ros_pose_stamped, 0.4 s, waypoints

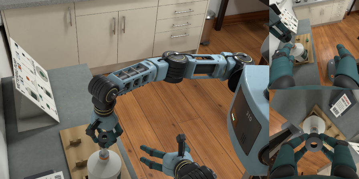R 570 12 316, 0 -2 -100, 89 -45 1, 25, tips 19 -21 131, 19 20 131, -19 22 130, -19 -22 130. L 384 104 362, 22 -81 -54, -98 -18 -12, 112, tips 19 66 131, 19 -66 131, -19 -66 131, -19 66 131. Base. Camera 535 653 1092, -6 -75 -66, -100 3 6
right_pose: {position: {x: 0.5701, y: 0.0124, z: 0.3161}, orientation: {x: 0.852, y: 0.523, z: -0.004, w: 0.010}}
right_gripper: {position: 0.0246}
right_thumb: {thumb_x: 0.0188, thumb_y: -0.0206, thumb_z: 0.1308}
right_index: {index_x: 0.0186, index_y: 0.0202, index_z: 0.1305}
right_middle: {middle_x: -0.0186, middle_y: 0.0221, middle_z: 0.1303}
right_ring: {ring_x: -0.0186, ring_y: -0.0225, ring_z: 0.1302}
left_pose: {position: {x: 0.3843, y: 0.1036, z: 0.3619}, orientation: {x: 0.657, y: -0.581, z: 0.400, w: 0.266}}
left_gripper: {position: 0.1117}
left_thumb: {thumb_x: 0.0186, thumb_y: 0.0661, thumb_z: 0.1310}
left_index: {index_x: 0.0186, index_y: -0.0662, index_z: 0.1310}
left_middle: {middle_x: -0.0186, middle_y: -0.0662, middle_z: 0.1310}
left_ring: {ring_x: -0.0186, ring_y: 0.0662, ring_z: 0.1310}
base: {forward: 0.0000, left: 0.0000, turn_left: 0.000}

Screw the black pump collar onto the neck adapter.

right_pose: {position: {x: 0.5715, y: 0.0127, z: 0.2928}, orientation: {x: 0.852, y: 0.523, z: -0.004, w: 0.006}}
right_gripper: {position: 0.0093}
right_thumb: {thumb_x: 0.0182, thumb_y: -0.0161, thumb_z: 0.1294}
right_index: {index_x: 0.0206, index_y: 0.0142, index_z: 0.1290}
right_middle: {middle_x: -0.0166, middle_y: 0.0131, middle_z: 0.1282}
right_ring: {ring_x: -0.0166, ring_y: -0.0145, ring_z: 0.1277}
left_pose: {position: {x: 0.3843, y: 0.1037, z: 0.3619}, orientation: {x: 0.657, y: -0.581, z: 0.400, w: 0.265}}
base: {forward: 0.0001, left: 0.0000, turn_left: 0.000}
